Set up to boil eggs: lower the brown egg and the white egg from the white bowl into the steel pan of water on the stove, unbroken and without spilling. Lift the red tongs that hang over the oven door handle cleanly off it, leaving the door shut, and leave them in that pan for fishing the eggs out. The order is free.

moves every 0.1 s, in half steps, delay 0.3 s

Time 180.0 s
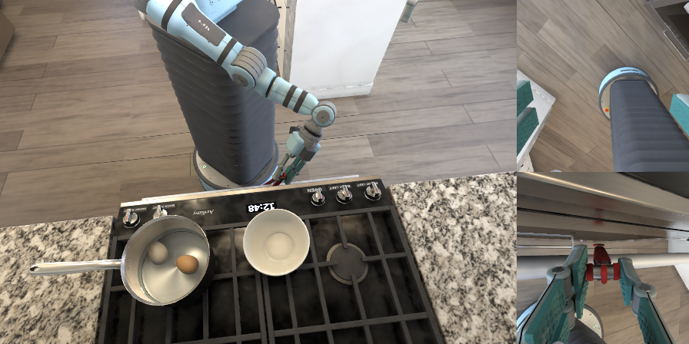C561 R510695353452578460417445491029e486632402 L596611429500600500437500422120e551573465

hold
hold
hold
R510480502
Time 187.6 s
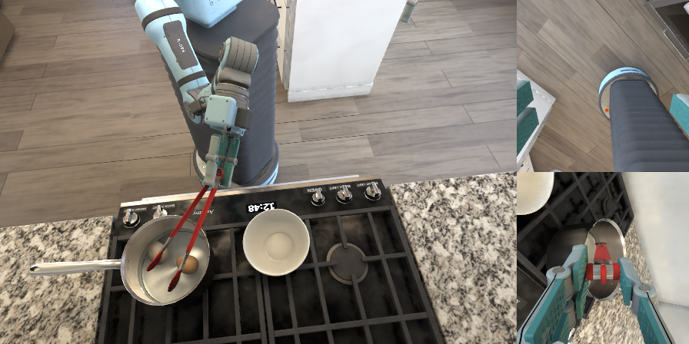C561 R472621313479552417465417457028e456641378 L595611429500600500437500422120e551573465

R492518491501500499500
R494510494
hold
hold
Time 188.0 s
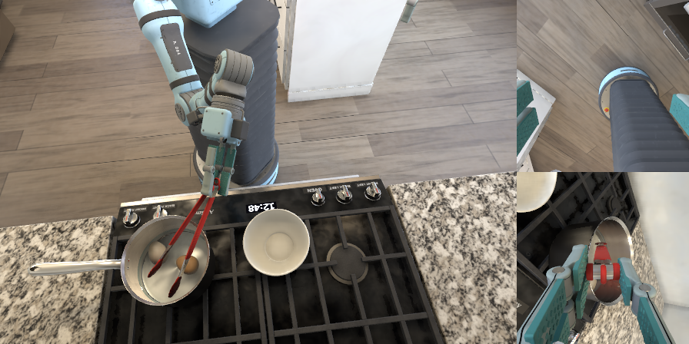C561 R471625311479553418464418456028e450642377 L595611429500600500437500422120e551573465

hold
R499498501500500500539
hold
hold
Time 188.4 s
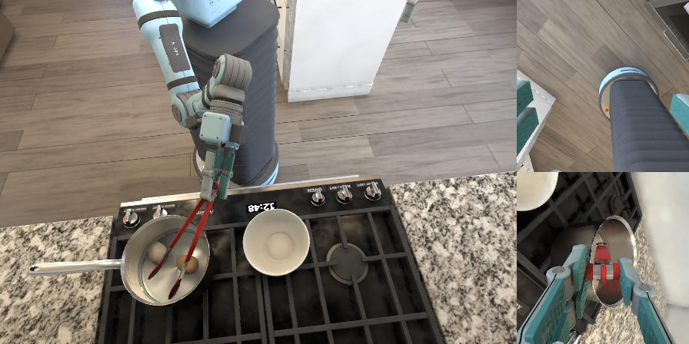C561 R470627310480554418463419455028e449642377 L596611429500600500437500422120e551573465

R500500500
hold
hold
R507496504500498497500
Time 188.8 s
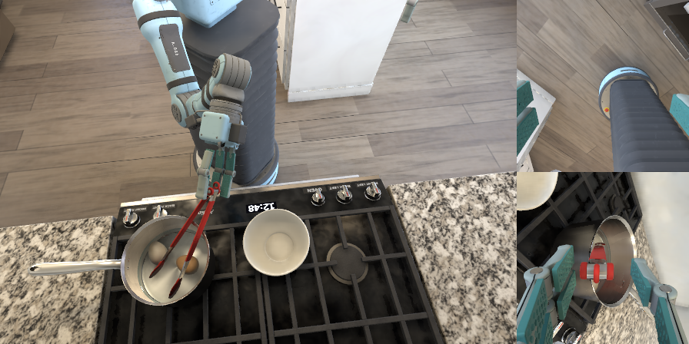C561 R470627310480554418463419455065e449642376 L595611429500600500437500422120e551573465

R518486510500494492500
R537474517500492489500
R556464523502492487500
R569458525500494489500
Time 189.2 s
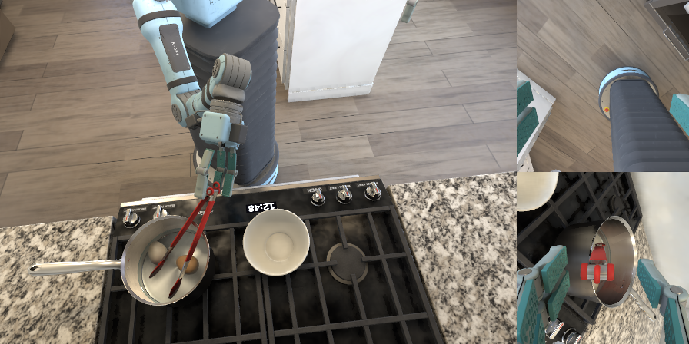C561 R470627310481554418463419455068e449642377 L595611429500600500437500422120e551573465

R576454526502494490500
R575454525500494492500
R569458522499494493500
R559464518500496494500
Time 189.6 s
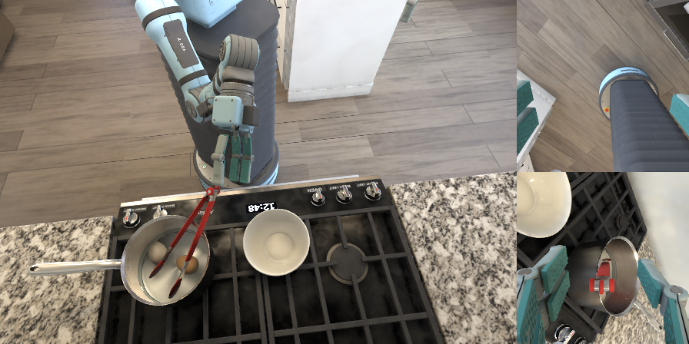C561 R479621314489556418459422452068e461638379 L595611429500600500437500422120e551573465

R545472515500496494500
R527482510
hold
R501500499
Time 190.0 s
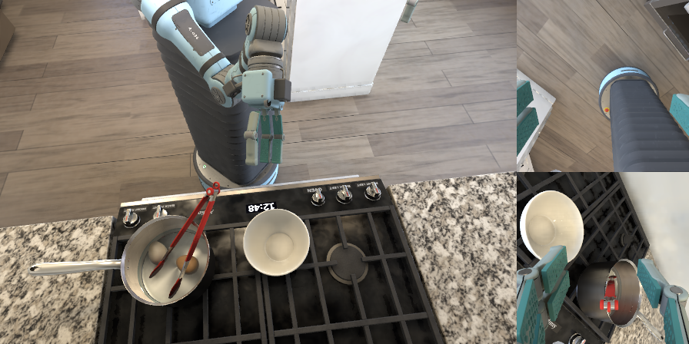C561 R497610320495557418456425450068e477630385 L596611429500600500437500422120e551573465

hold
hold
hold
hold
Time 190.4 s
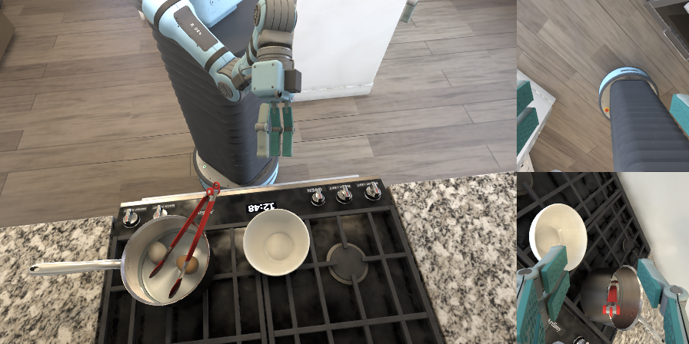C561 R500608321497557418455426450068e479628386 L596611429500600500437500422120e551573465

R499500501
hold
hold
hold
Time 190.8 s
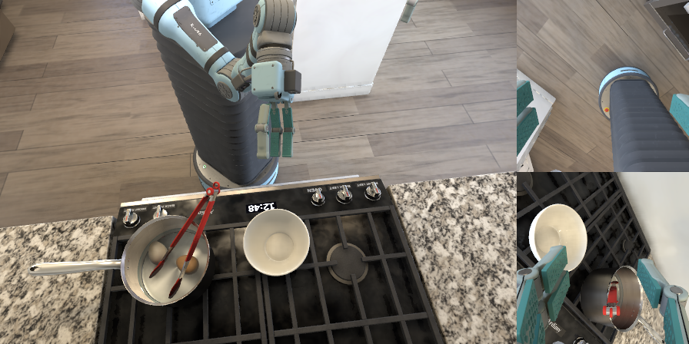C561 R500608321497557418455426450068e479628386 L595611429500600500437500422120e551573465

hold
hold
hold
hold
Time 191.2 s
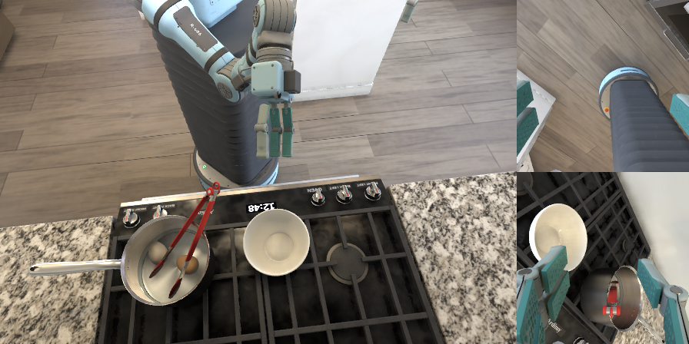C561 R500608321497557418455426450068e479628386 L595611429500600500437500422120e551573465

hold
hold
hold
hold
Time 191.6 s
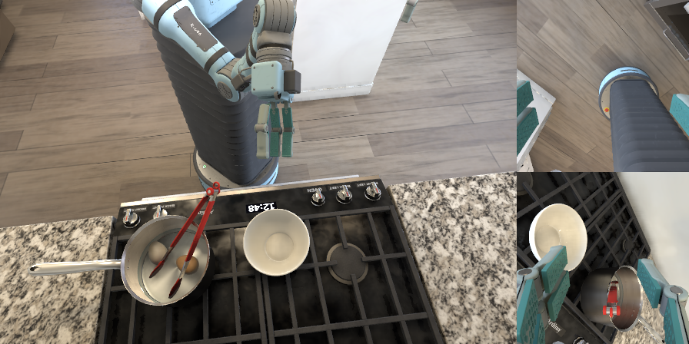C561 R500608321497557418455426450068e479628386 L596611429500600500437500422120e551573465

hold
hold
hold
hold
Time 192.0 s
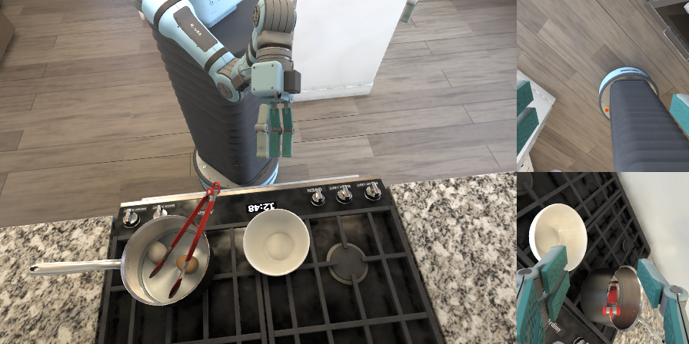C561 R500608321497557418455426450068e479628386 L596611429500600500437500422120e551573465

hold
hold
hold
hold
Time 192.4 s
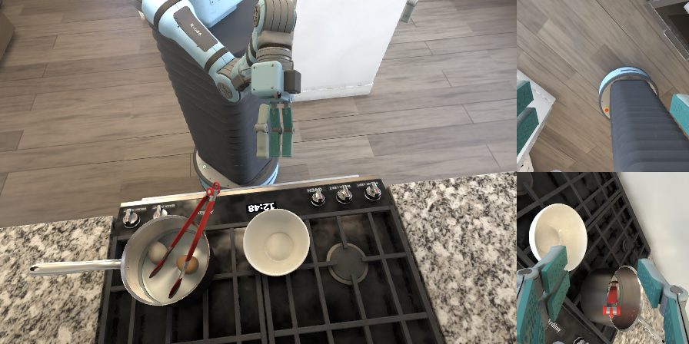C561 R500608321497557418455426450068e479628386 L596611429500600500437500422120e551573465

done
